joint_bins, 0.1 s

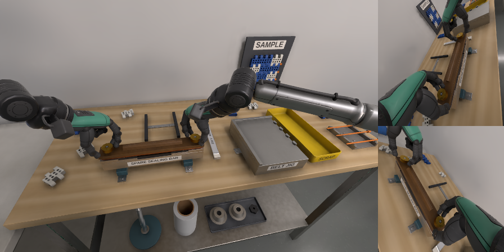R joints 90 56 -82 115 67 -61 34, 513 -120 949, -1 0 -100, 87 49 -1, 38, tips 15 20 125, 24 73 125, 7 73 125, -10 40 66, -21 39 59. L joints 114 57 -111 111 91 -44 8, 514 131 946, 1 0 -100, -69 72 0, 38, tips 16 -20 124, 24 -73 125, 6 -73 125, -10 -40 66, -22 -39 59. Torso joints 235. Base. Head -12 31. Camera 147 -18 1297, 76 -17 -63, -20 -98 3

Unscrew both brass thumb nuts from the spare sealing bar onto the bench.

129 120 126 131 111 106 169 101 128 128 128 128 128 128 128 128 128 128 128 128 128 128 128 122 123 134 114 158 117 73 103 128 128 128 128 128 128 128 128 128 128 128 128 128 128 128 129 128 128 128 128 128
